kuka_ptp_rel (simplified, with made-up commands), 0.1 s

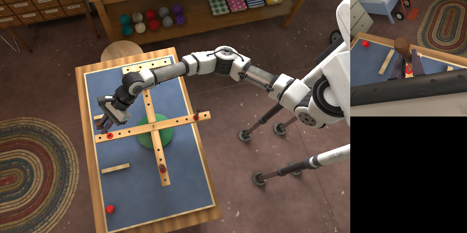R joints 57 77 -74 74 -88 49 -23, 970 -135 161, 71 42 -56, 51 -86 0, 14. Torso joints 637. Base. Camera 756 177 1062, -7 -31 -95, -97 22 0

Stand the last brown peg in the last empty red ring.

GRIP(0.0)
